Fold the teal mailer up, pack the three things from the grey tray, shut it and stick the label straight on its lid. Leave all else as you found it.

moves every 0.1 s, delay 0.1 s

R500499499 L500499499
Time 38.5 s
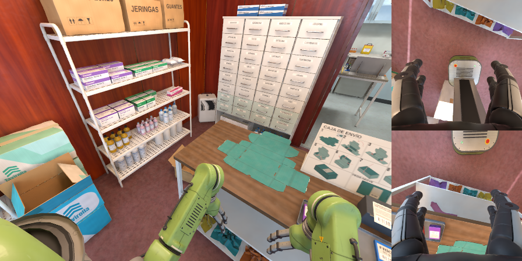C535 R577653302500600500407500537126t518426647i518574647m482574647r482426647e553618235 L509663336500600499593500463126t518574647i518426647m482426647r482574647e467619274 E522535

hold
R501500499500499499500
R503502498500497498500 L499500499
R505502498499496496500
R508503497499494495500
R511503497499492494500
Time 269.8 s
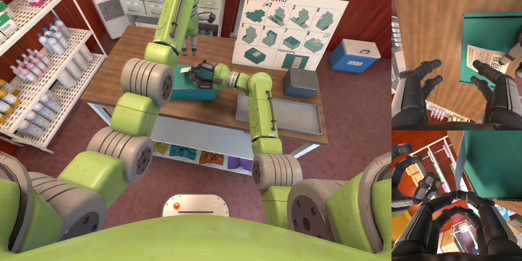C563 R496619380411511544491591459000t519496646i518506646m482506646r482497646e549607275 L492609407500597526500526403060t519538647i518462647m482462646r482538647e471572320 E500563

R500508499
Re499514499
hold
hold
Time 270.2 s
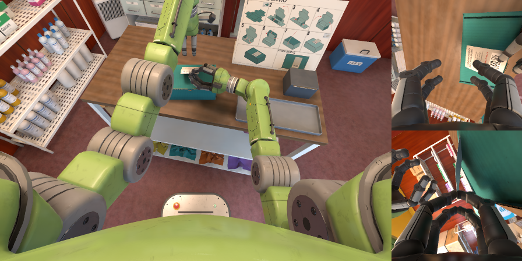C563 R497622380411509544489591459000t519496646i518506646m482506646r482497646e549609275 L492609407500597526500526403060t519538647i518462647m482462646r482538647e471572320 E500563

hold
R499500499
Re500495502 L499501499
L499512503
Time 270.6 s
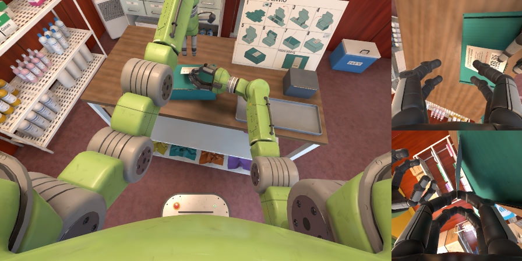C563 R497622380411509544489591459000t519496646i518506646m482506646r482497646e549609275 L492609407500597526500526403060t519538647i518462647m482462646r482538647e471572320 E500563

L499524506
R500501501 L499532508
R500500504 L500531509
R500501505 L500528506
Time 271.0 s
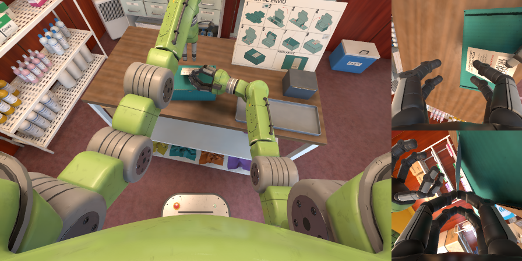C563 R497624380411509544489591459000t519496646i518506646m482506646r482497646e549609276 L492620410500597525500525403060t519538647i518462647m482462646r482538647e471577322 E500563

R499501505 L499524501
L499520497
R499499500500501500500 L499518495
L500514496
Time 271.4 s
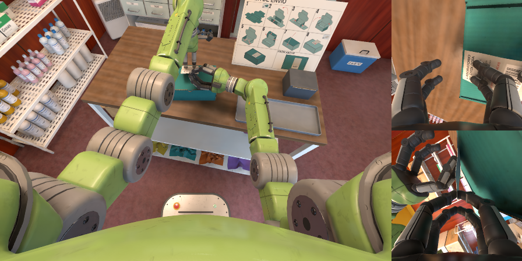C563 R497624382411509544489591459000t519496646i518506646m482506646r482497646e549609277 L492630411500597525500525403060t519538647i518462647m482462646r482538647e471582321 E500563

L499511497
L499512498
L499515499
L499515499r500502500
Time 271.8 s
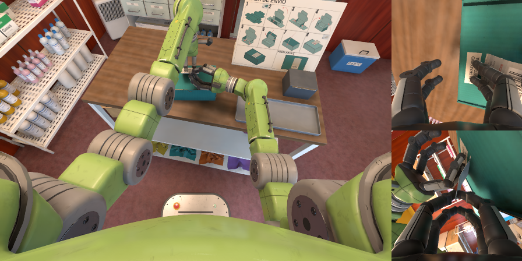C563 R497624383411509545489591459000t519496646i518506645m482506646r482497646e549609278 L492633411500597526500526403058t519536646i518462647m482462646r482536646e470583322 E500563

Lt500502501
Lt500503501r500504501
R500499500 Lt500504501
hold
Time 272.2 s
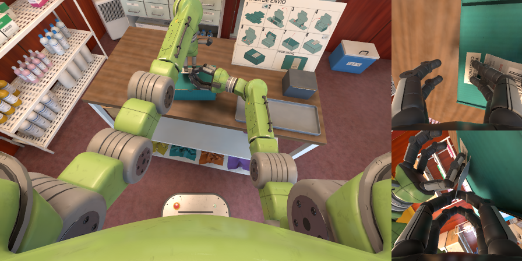C563 R497624383411509545489591459000t519496646i518506645m482506646r482497646e549609279 L492633411501597525500525403058t519536646i518462647m482462646r482536646e470582323 E500563

Lt500505502r500505502
R500498500t499516491i500478487m500478487r500523486
R500497500t500506497i500492496m500492496r500508496 Lt499505502r500506502
R500496500t500499500i500501500m500501500r500499500 Lt499505502
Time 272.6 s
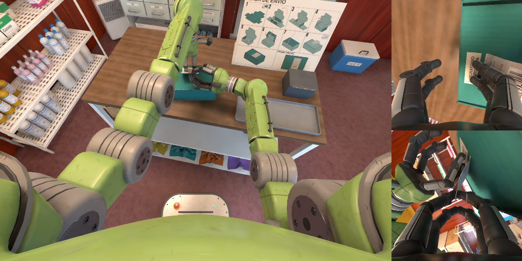C563 R497624383411509545489591459000t519496646i518506645m482506646r482496646e549609278 L492633411501597525500525403058t519536646i518462647m482462646r482536646e470582323 E500563

R500496500t500499500m500501500r500499500 Lt499506502r500506502
Rt500498500i500501500m500501500r500499500
Rt500497500i500500499m500502500r500498500 Lr500507501
Rt500494500i500504500m500505500r500494500 Lt500506501
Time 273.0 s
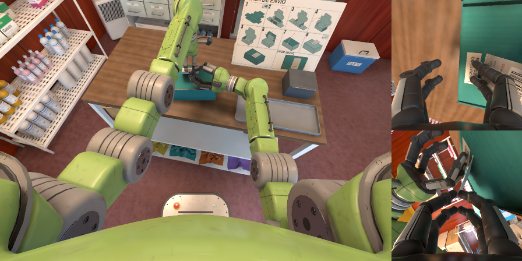C563 R497623383411509545489591460001t519493646i518510647m482509646r482494647e549609278 L492632412501597525500525403059t518537647i518462647m482462646r482537647e470582323 E500563

Rt499490500i500510500m500509500r500489500
Rt499491500i500511500m500507500r500490500 Lt500507501r500508501
Ri500511500
R499501500i500508500
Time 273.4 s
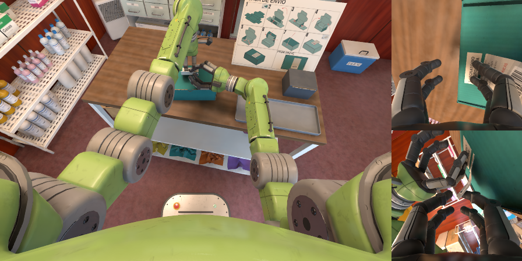C563 R497623383411509545489591460020t519483646i518519646m482516646r482484646e549609279 L492632412501597525500525403059t518537647i518462647m482462646r482537647e470582323 E500563

R500500497500499500500m500501500 Lr500508501
R500499493500498500500i500502500 Lt500507501r500509501
R501499491500497500500i500499500
R501499491500497500500i500497500
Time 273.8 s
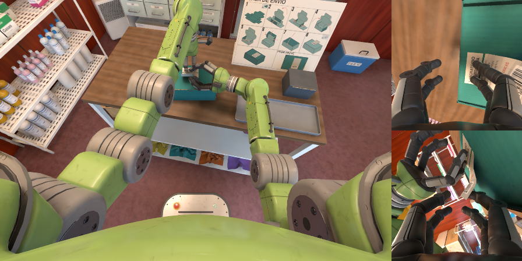C563 R497623381410509544490591460027t518482646i518525646m482518646r482482647e549609277 L493632412501597525500525403059t518537647i518462647m482462646r482537646e470582323 E500563

R501499491500497500500i500494500 Lt500507501
R501499490500497500500i500494500 Lr500509501
R503498486500494499500
R505497484500491498500
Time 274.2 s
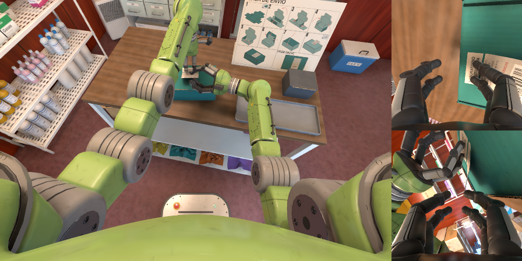C563 R498622377409509540491591459021t518482646i518519646m482518646r482482647e549609275 L493632412501597525500525403059t518538647i518462647m482462646r482537646e470582323 E500563

R503498489500492498500 Lt500508501r500510501
R501500496
Lt501508501
hold
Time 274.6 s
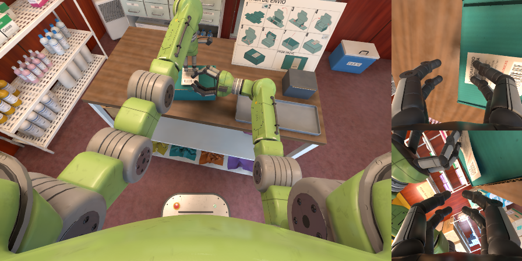C563 R499622372406511532497591459020t518482646i518518646m482518646r482482647e550608276 L492632412501597525500525403060t518538647i518462647m482462646r482538646e470582323 E500563

hold
hold
Lr500510501
R500501501
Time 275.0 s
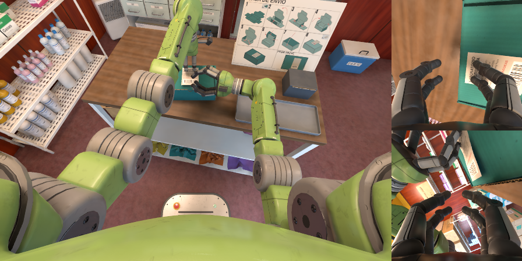C563 R499622372406511532497591459020t518482646i518518646m482518646r482482647e550608276 L492632412501597525500525403060t518538647i518462647m482462646r482538646e470582323 E500563

hold
hold
hold
R514497501500500497500
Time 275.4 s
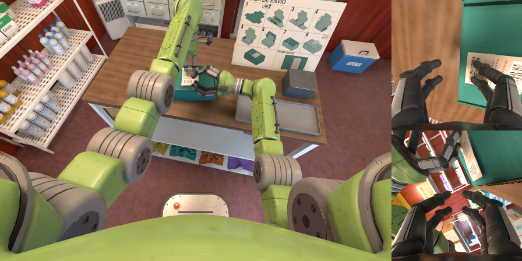C563 R499622373406511532497591459020t518482646i518518646m482518646r482482647e550608276 L492632412501597525500525403060t518538647i518462647m482462646r482538646e470582323 E500563

R529493502501500493500t500497500i500503500m500504500r500496500
R538490505502498490500t500491500i500509500m500509500r500491500 Lt501507501r500511501
R539490508502495490500t500491500i500510500m500509500r500490500 L499514498
R540488512502492490500r500493500 L499504497
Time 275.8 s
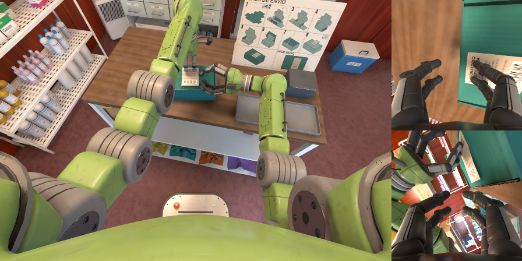C563 R511619374407520531506592461031t518476646i518523646m482523646r482477647e554604281 L492632412500597525500525403060t518538647i518462647m482462646r482538646e470582323 E500563

R540487515502490489500m500503500 L499496493
R540486516503488489500 L500497479
R538485513503489489500e522477541 L500502466t499502500i500502500m500502500r500503500e499518485
R524489506502493493500e514487526 L499507471t499492499i500510499m500510499r500486499
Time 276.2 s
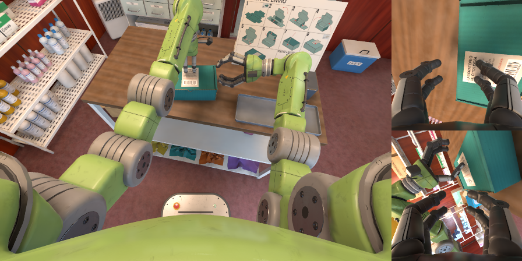C563 R527615378407532517525591466040t518472646i518528646m482527646r482472647e563595295 L492632405500597525500525403066t519545648i518462647m482462646r482546647e470587315 E500563

R509495501e506496511 L499510485t499485498i500518497m500518497r500479497
L499510495t500484497i500519496m500519496r500476496
L498507500i500508498m500507498r500486497
L498496499t500508502i500484502m500484503r500512502
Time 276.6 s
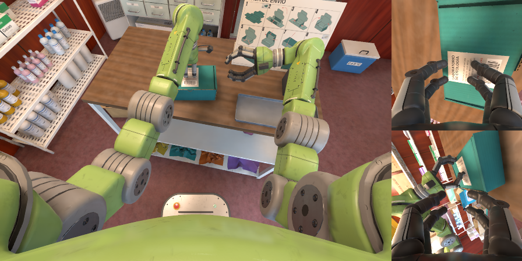C563 R532613380408536514530590468040t518472646i518528646m482528646r482472647e565594299 L492633401500597526500526403032t518528644i518480644m482480643r482523644e469590314 E500563

L499487493t500514503
R499499498500500499500 L500491478
L500501466t500503500
L499510472t500499500
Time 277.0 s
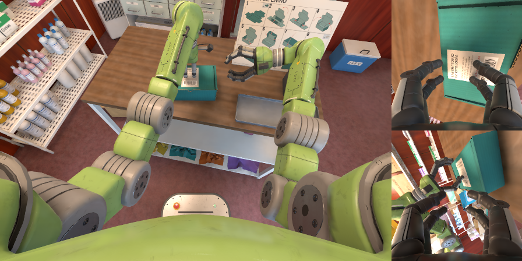C563 R532613380408536514530590468040t518472646i518528646m482528646r482472647e564594297 L492631395500597526500526403061t518540647i518463646m482463647r482537647e468593306 E500563

L499511488
L499509499t500499500
R499501501
hold
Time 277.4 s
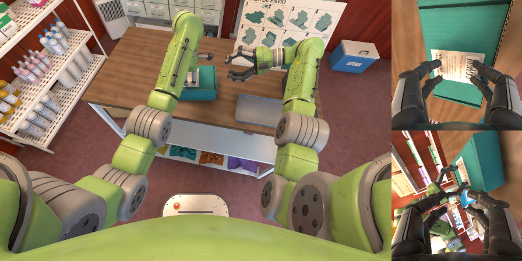C563 R532613380408536514531590468040t518472646i518528646m482528646r482472647e565594299 L492633391500597526500526403059t518537646i518462646m482463647r482537646e468595306 E500563

hold
hold
R502498497t500497500i500503500m500504500r500497500 L499488495503500500500t500501500
R505497494t500491500i500508500m500509500r500491500 L498470489505500500500
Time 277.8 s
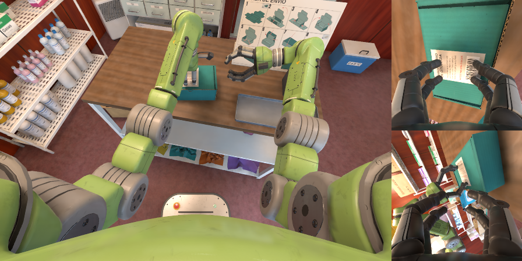C563 R532613380408536514531590468040t518472646i518528646m482528646r482472647e564594298 L492633391500597525500525403059t518537646i518462646m482463647r482537646e468595305 E500563

R507496491t500490500i500509500m500510500r500491500 L495459478507500500500
R507495489 L491462466507500500500
R506496489 L488468459507500500500
R506496491 L486472457506500500500
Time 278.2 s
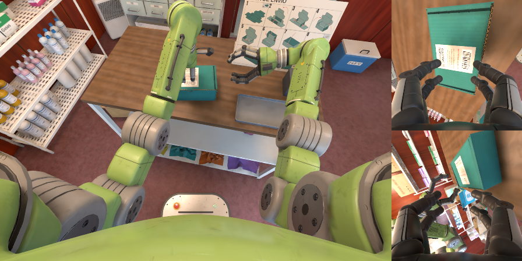C563 R535612377408536514530590468058t518462646i518537646m482537646r482463647e565593295 L490618381501594534500534406060t518538646i518462646m482462647r482538647e465595292 E500563

R506497492 L486475458505500501500
R506497493 L487477461505500501500
R504498495 L492485475
L496494489
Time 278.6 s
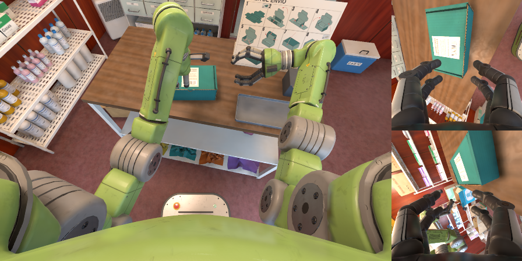C563 R538611374408536514530590468059t518462646i518538646m482538646r482463647e566593294 L485608365500590543499543410060t518538646i518462646m482462647r482538647e461597280 E500563

L499500498499499500500
hold
hold
hold
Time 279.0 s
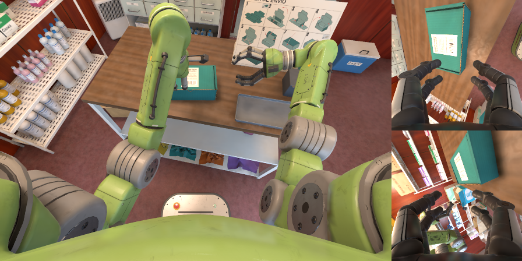C563 R538611374408536514530590468059t518462646i518538646m482538646r482463647e566593294 L485608364500591542500542409060t518538646i518462646m482462647r482538647e461597279 E500563

hold
R499498497
R499498497
hold
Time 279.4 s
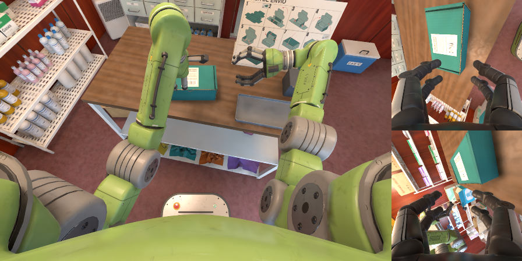C563 R538610374408536514531590468059t518462646i518538646m482538646r482463647e566593293 L485608364500591542500542409060t518538646i518462646m482462647r482538647e461597280 E500563

hold
L499499499
hold
hold
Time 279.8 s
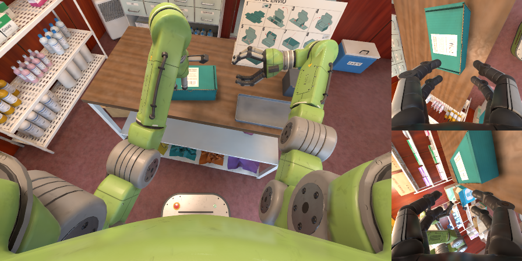C563 R538610373408536514531590468059t518462646i518538646m482538646r482463647e566593293 L485608364500591542500542409060t518538646i518462646m482462647r482538647e461597280 E500563

hold
hold
hold
hold
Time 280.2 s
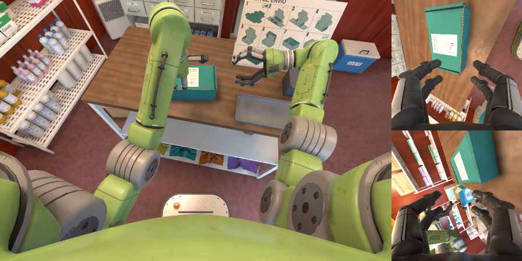C563 R538610373408536514531590468059t518462646i518538646m482538646r482463647e566593293 L485608364500591542500542409060t518538646i518462646m482462647r482538647e461597280 E500563

done
